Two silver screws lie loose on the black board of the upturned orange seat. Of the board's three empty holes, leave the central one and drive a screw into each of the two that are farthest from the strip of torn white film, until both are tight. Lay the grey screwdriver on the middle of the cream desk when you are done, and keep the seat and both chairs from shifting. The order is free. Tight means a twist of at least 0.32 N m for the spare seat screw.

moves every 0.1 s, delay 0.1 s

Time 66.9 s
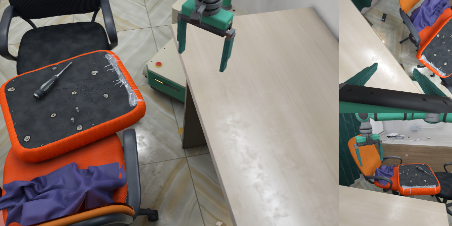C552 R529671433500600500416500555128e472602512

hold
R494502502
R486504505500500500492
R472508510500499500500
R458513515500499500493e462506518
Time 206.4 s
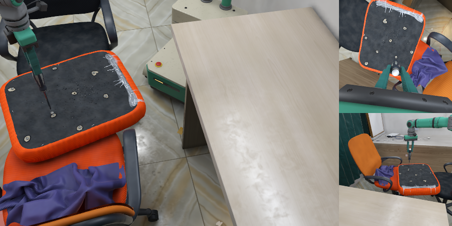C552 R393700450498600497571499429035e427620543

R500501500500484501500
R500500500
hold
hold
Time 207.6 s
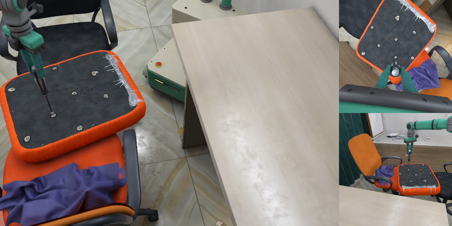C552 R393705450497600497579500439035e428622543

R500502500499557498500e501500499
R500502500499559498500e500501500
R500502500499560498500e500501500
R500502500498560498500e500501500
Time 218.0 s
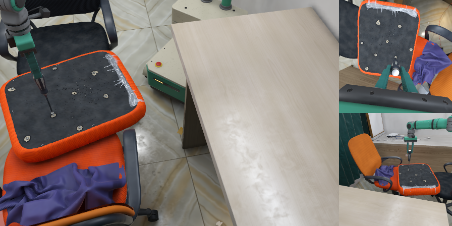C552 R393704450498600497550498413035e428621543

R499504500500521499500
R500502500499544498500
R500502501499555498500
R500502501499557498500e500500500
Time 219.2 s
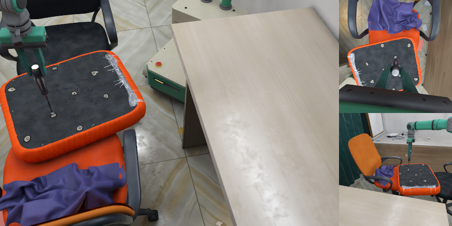C552 R393705451498600497400498500035e428623543

R501502500499558498500e501502499
R501502500499559498500e500501500
R500502501499560498500e500501500
R500502501499560498500e501502499
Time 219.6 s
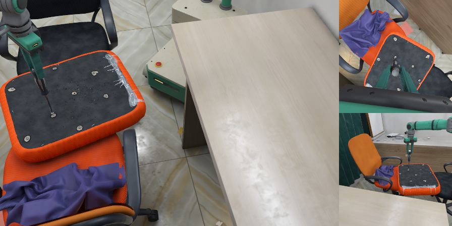C552 R393705451498600497444501583035e428623543

R500502500499560498500e501502499
R500502500499560498500e502502498
R500502500499561498500e502502498
R501502500499561498500e501502499
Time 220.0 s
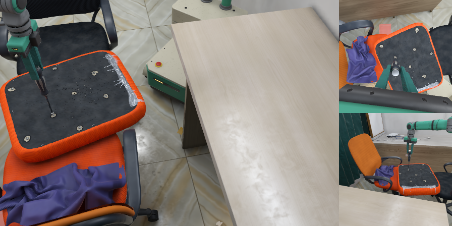C552 R393705450498600497529504596035e428623543

R501502500499560498500e501502499
R500502501499560498500e501502499
R500502501499549498500e501501499
R500502501500526499500
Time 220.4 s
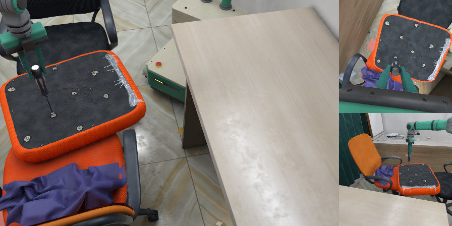C552 R393705450498600497590503543035e428623543

hold
hold
R500498501501476500500
R501495501501451501500
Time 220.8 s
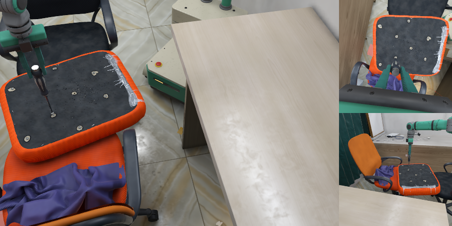C552 R393705450498600497591503541035e428623543

R501495501501442502500e499496500
R500498500502441502500e500496499
R500499500502441502500e501498498
R500499501501441501500e500499500
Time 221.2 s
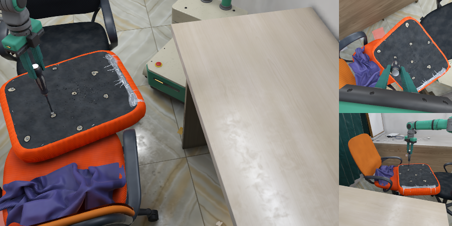C552 R394704451498600497516503599035e428623543

R499499501501441501500e499499500
R499499500501441502500e500499500
R500499500501441502500e500499499
R500499500502441502500e500499500
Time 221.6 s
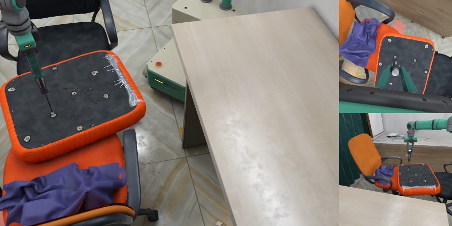C552 R393704451498600497442501582035e428622543

R500499500502442502500e500499500
R500500500501443502500e500499500
R499500500501444502500e500499500
R499499500501444502500
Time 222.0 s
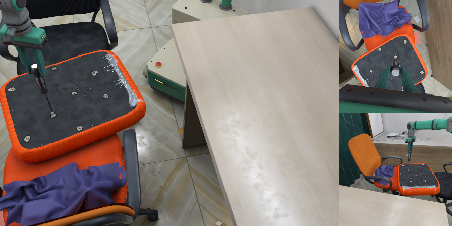C552 R393704451498600497400498498035e428622543

R500499500501443502500
R500500500501443502500e500499499
R500500499501444502500e501498498
R500499499501444502500e501498498
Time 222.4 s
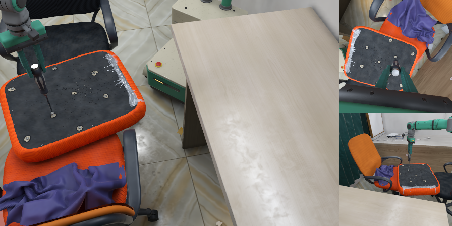C552 R393704451498600497428496431035e428622543

R500499500501444502500e501499499
R500499500501444502500e501499499
R500499500501443501500e501500499
R500499499501443501500e501500499
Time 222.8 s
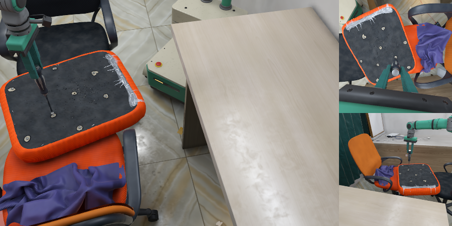C552 R393704451498600497515498401035e428622543

R500502499501454501500e501501499
R500505500500477501500
R500506500500504500500
R500503500499532499500
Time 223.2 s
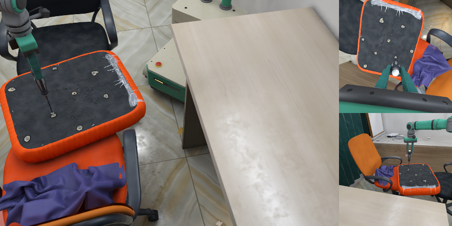C552 R393705450498600497552498415035e428622543

R500502500499550499500
R499502501498556498500e499500501
R500502501499557498500e499499500
R500502501499558498500
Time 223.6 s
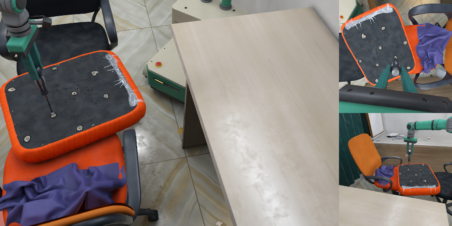C552 R393705451498600497473496404035e428623543

R500502501499558498500
R500502501499558498500e501500499
R501502500499557498500e501499498
R501502500499557498500e501500499
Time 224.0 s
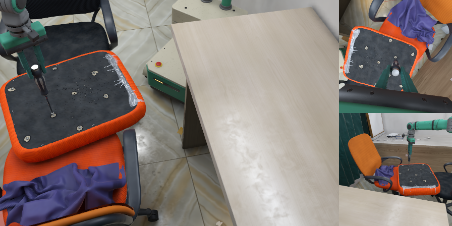C552 R393705451498600497415497448035e428623543

R501502501499557498500e501501499
R501502501499558498500e501502499
R500502501499558498500e502502498
R500502500499558498500e502502498
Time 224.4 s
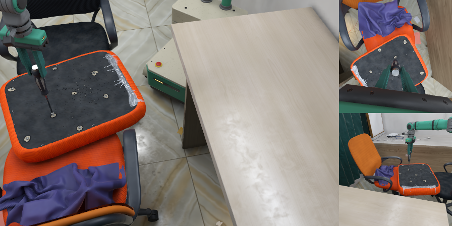C552 R393705451498600497408499539035e428623543

R501502500499559498500e502502498
R501502500499560498500e501501499
R501502501499561498500e501501499
R500502501499561498500e501502499
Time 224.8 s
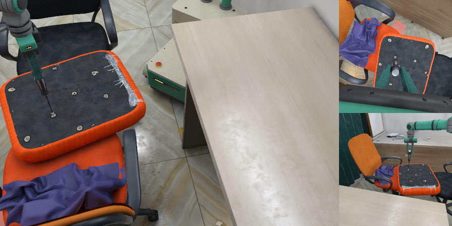C552 R393705450498600497461502592035e428623543

R500502500499560498500e502502498
R500502500499560498500e502502498
R501502500499560498500e502502498
R500502500499560498500e501502499
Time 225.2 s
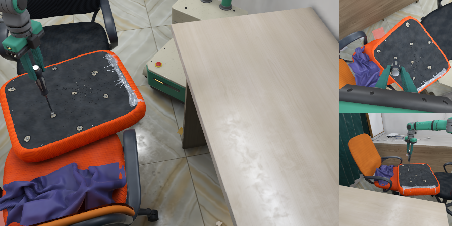C552 R393705450498600497547504588035e428623543

R500502500499559498500e501502499
R500502501499541498500e500501500
R500502501500517499500
hold
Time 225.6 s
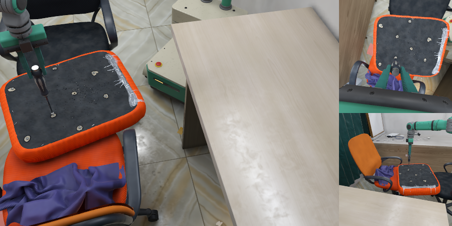C552 R393705450498600497592503538035e429624543

R501502500500501500500
hold
hold
R501498501501476500500
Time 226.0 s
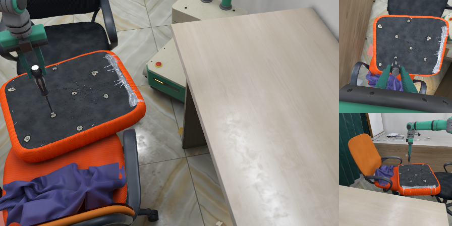C552 R393705450498600497593503537035e428624543

R501495501501451501500
R500495501501442502500e499496500
R500498500502441502500e500496499
R500499500502441502500e501498498
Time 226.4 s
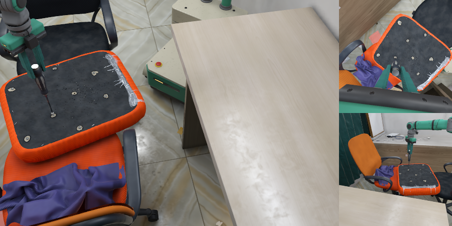C552 R393704451498600497548504588035e428623543

R500499501501441501500e500499500
R500499501501441501500e499499500
R500499500501441502500e500499500
R500499500501441502500e500499499
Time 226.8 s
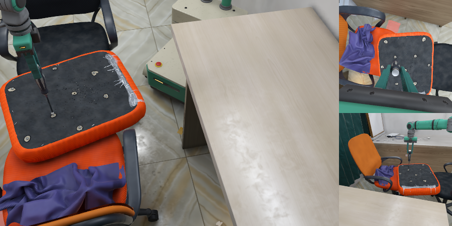C552 R393704451498600497452502588035e428623543

R499499500502441502500e500499499
R499499500501442502500e500499499
R500500500501443502500e500499500
R499500500501443502500e500499500
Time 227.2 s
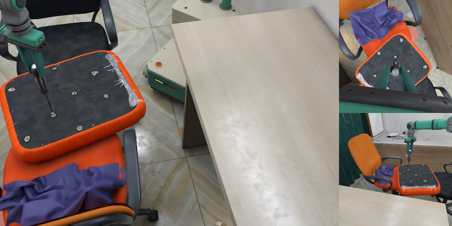C552 R393704451498600497402499519035e428622543

R500499500501443502500
R500499500501444502500
R499500500501444502500
R500500499501444502500e501498498
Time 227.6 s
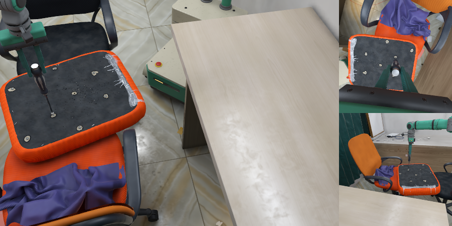C552 R393704451498600497421497439035e428623543

R500499499501444502500e501496498
R500499500501443502500e501498499
R500499500501443502500e500499499
R500499500501444502500e500499499
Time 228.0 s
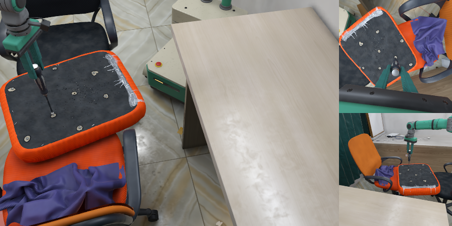C552 R393704451498600497494497400035e428622543

R500499499501444502500e501500499
R500502500501454501500e501501499
R500505500500476500500
R500505500500504500500
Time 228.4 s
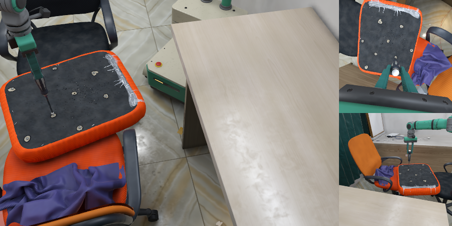C552 R393705451498600497553499415035e428622543

R500503500499532499500
R500502500499550499500
R500502501499557498500e500500500
R500502501499558498500e500499500
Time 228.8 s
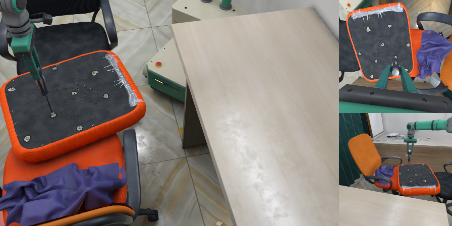C552 R393705450498600497494497400035e428623543

R500502501499557498500
R500502500499557498500
R500502500499557498500e501500499
R501502501499557498500e500499499
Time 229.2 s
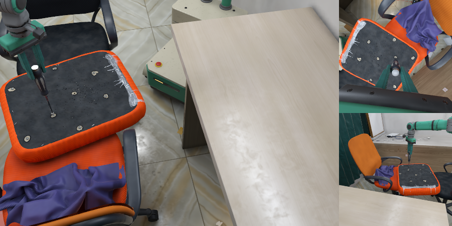C552 R393705451498600497421497439035e428623543

R501502501499557499500
R501502501499557498500
R500502500499558498500e502501498
R500502500499558498500e502499497
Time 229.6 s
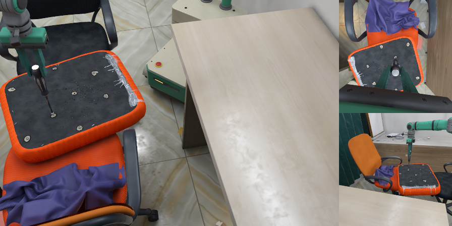C552 R393705451498600496400498508035e428624544

R500502500499558498500e502500498
R501502501499559498500e501502499
R501502501499560498500e501502499
R501502501499560498500e501502499
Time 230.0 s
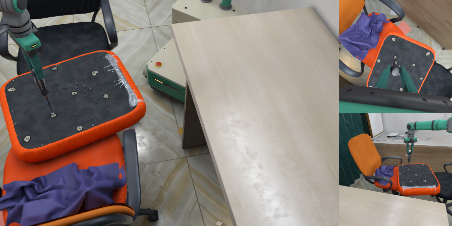C552 R393706451498600497451502587035e428623543

R500502500499560498500e502502498
R500502500499560498500e502501498
R500502500499561498500e502501498
R500502500499561498500e501502499
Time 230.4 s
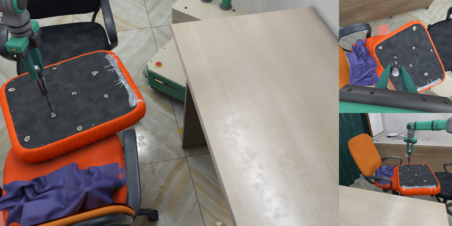C552 R393706450498600497527504596035e428624543

R500502500499560498500e501502499
R500502501499558498500e501502500
R500502501499540499500e500502500
R501502501500517499500
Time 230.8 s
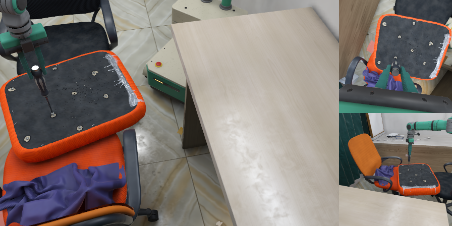C552 R393706450498600497591503540035e428624543

hold
hold
R501498501501476500500
R501495501501451501500
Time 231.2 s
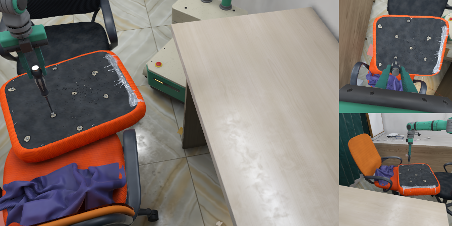C552 R393705450498600497587503550035e428624543

R500495501501442502500e499496500
R500498500502441502500e500495499
R500499500502441502500e501497498
R500499500502441501500e500499500
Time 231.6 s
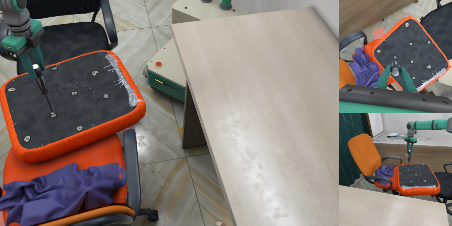C552 R394704451498600497527503596035e428623543

R500499501501441501500e500499500
R500499500501441502500e499499501
R499499500501441502500e500499500
R500499500502441502500e500499499
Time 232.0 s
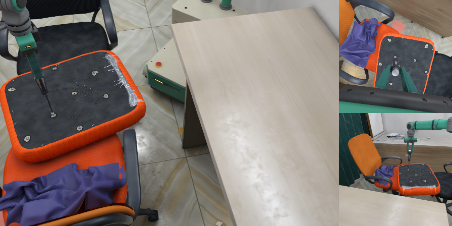C552 R393704451498600497434501575035e428623543

R500499500502442502500e500499500
R499499500501443502500e500499500
R499500500501443501500e500499500
R499500500501443502500e500499500
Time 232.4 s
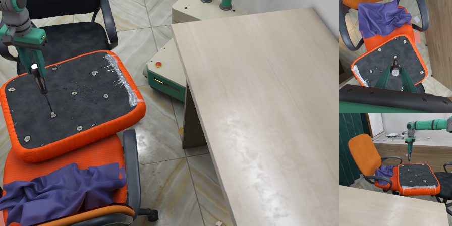C552 R393704451498600497400498498035e428622543

R500500500501444502500e500499500
R500499500501444502500e500499500
R500499499501443502500e500500499
R500499499501443502500e501500499
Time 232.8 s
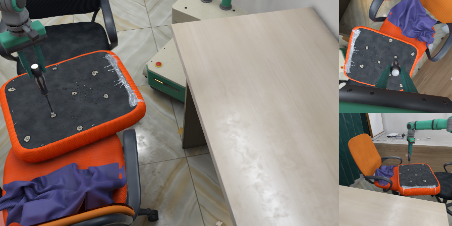C552 R393704451498600497428497431035e428622543

R500500500501444502500e500500499
R500499500501444502500e500499500
R500499500501444502500e500499500
R500499500501444501500e501499499
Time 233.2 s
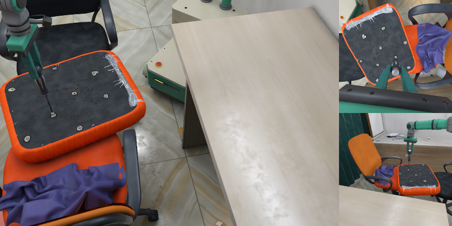C552 R393704451498600497504497400035e428622543

R500501500501454501500e501501499
R500505499500476501500e501503499
R500506500500504500500e501503499
R500503500499532499500e501502500
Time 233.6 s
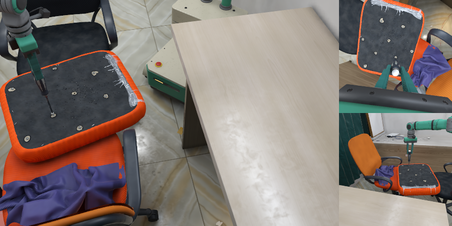C552 R393706450498600497552499415035e428623542

R500502501499550498500e500501500
R500502501499556498500e500501500
R500502501499557498500e500502500
R500502501499558498500e500502500
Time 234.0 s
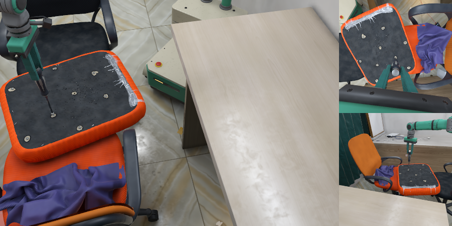C552 R393706451498600497473496404035e428623543

R500502501499558498500e501501500
R500502501499557498500e501501499
R501502500499557499500e501502499
R501502500500557499500e501502499
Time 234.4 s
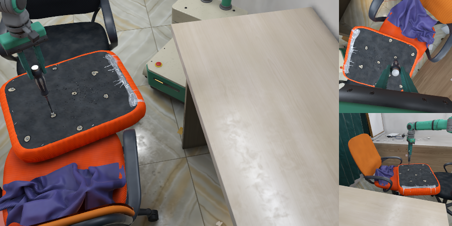C552 R393706451498600497410497457035e428623543

R500502501499557498500e501501499
R500502501499558498500e500501500
R500502501499558498500e501502499
R501502500499558498500e501502499
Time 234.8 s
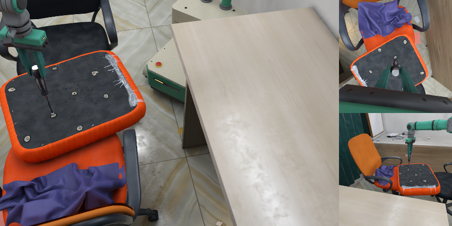C552 R393706451498600497404499529035e428623543

R500502501499559498500e501501499
R501502500499560498500e501501499
R501502500499561498500e501502499
R501502500499561498500e502502499
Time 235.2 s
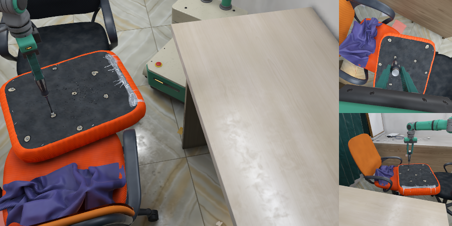C552 R393706450498600497472502596035e428623543

R500502500499560498500e501502499
R500502500499560498500e501502499
R500502501499560498500e501502499
R500502501499560498500e501502500
